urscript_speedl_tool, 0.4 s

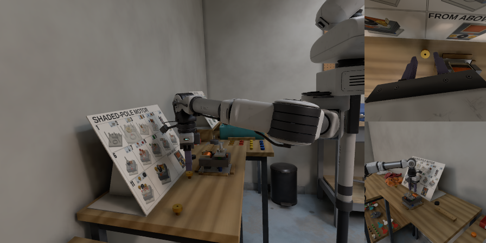R 6 253 715, 0 100 0, 6 0 100, 42. Base. Camera 304, -1 13 99, 100 7 0

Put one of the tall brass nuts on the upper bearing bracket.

speedl(in_tool([0.000, 0.000, 0.050, 0.00, 0.00, -0.02]), a=5)
rq_move(158)
set_base([0.000, 0.000, 0.000])
